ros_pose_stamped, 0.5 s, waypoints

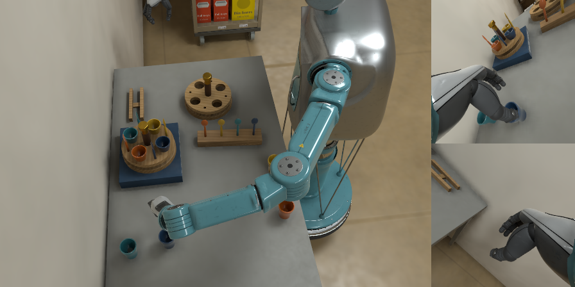R 673 -255 138, -1 0 -100, 95 32 -1, 44, tips 15 17 125, 21 76 126, 5 76 125. L 487 570 96, 0 -1 -100, -72 69 0, 64, tips 15 -7 124, 21 -86 125, 4 -86 125. Base. Camera 273 1056 1170, 9 -58 -81, -99 -12 -2
right_pose: {position: {x: 0.6731, y: -0.2554, z: 0.1375}, orientation: {x: -0.585, y: -0.811, z: 0.002, w: 0.002}}
right_gripper: {position: 0.0443}
right_thumb: {thumb_x: 0.0151, thumb_y: 0.0168, thumb_z: 0.1248}
right_index: {index_x: 0.0213, index_y: 0.0759, index_z: 0.1256}
right_middle: {middle_x: 0.0046, middle_y: 0.0762, middle_z: 0.1253}
left_pose: {position: {x: 0.4872, y: 0.5704, z: 0.0962}, orientation: {x: 0.393, y: -0.920, z: 0.003, w: 0.002}}
left_gripper: {position: 0.0639}
left_thumb: {thumb_x: 0.0151, thumb_y: -0.0071, thumb_z: 0.1243}
left_index: {index_x: 0.0212, index_y: -0.0861, index_z: 0.1253}
left_middle: {middle_x: 0.0039, middle_y: -0.0859, middle_z: 0.1247}
base: {forward: 0.0000, left: 0.0000, turn_left: 0.000}

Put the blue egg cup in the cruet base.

right_pose: {position: {x: 0.6732, y: -0.2554, z: 0.1375}, orientation: {x: -0.585, y: -0.811, z: 0.002, w: 0.002}}
right_gripper: {position: 0.0446}
right_thumb: {thumb_x: 0.0152, thumb_y: 0.0169, thumb_z: 0.1248}
right_index: {index_x: 0.0213, index_y: 0.0760, index_z: 0.1256}
right_middle: {middle_x: 0.0047, middle_y: 0.0761, middle_z: 0.1259}
left_pose: {position: {x: 0.4892, y: 0.5968, z: 0.0817}, orientation: {x: 0.454, y: -0.891, z: -0.003, w: 0.001}}
left_gripper: {position: 0.0641}
left_thumb: {thumb_x: 0.0150, thumb_y: -0.0072, thumb_z: 0.1243}
left_index: {index_x: 0.0213, index_y: -0.0862, index_z: 0.1253}
left_middle: {middle_x: 0.0039, middle_y: -0.0861, middle_z: 0.1247}
base: {forward: -0.0001, left: 0.0001, turn_left: 0.000}
